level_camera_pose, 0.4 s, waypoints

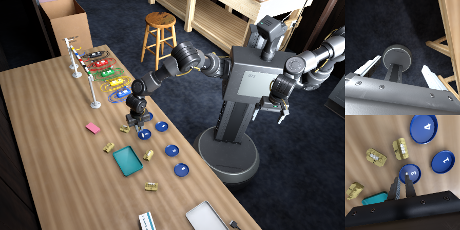R -114 987 812, 2 100 8, 90 -5 43, 14. L 492 818 762, 0 100 0, -99 0 13, 110. Camera 1046, 4 73 68, 100 -6 0
R471747453502600508590495543014 L623704441500600500401500513110

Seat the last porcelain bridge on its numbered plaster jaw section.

R476748451503599510596495527014
